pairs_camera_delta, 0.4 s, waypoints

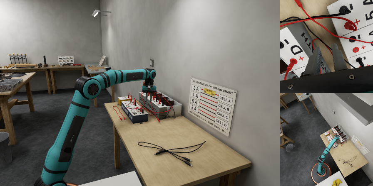R 74 60 1422, -1 95 30, -99 3 -16, 24. Camera 619, 1 -96 -28

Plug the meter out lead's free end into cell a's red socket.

position x=+82 y=+45 z=-87 rotation rx=+14.7 ry=-25.7 rz=+3.0
